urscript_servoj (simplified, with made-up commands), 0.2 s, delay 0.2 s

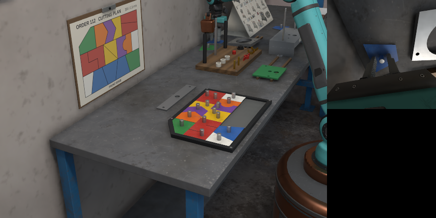R joints 39 27 80 0 73 -119, 717 -538 801, 0 1 -100, -98 17 1, 30. Base. Camera 187 1612 1465, 33 -84 -44, -94 -35 -4
servoj([0.6872, 0.4686, 1.4050, 0.0016, 1.2699, -2.0839])
rq_move(186)
set_base([0.000, 0.000, 0.0000])

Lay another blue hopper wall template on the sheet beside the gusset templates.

servoj([0.6859, 0.4677, 1.4065, -0.0065, 1.2662, -2.0802])
rq_move(255)
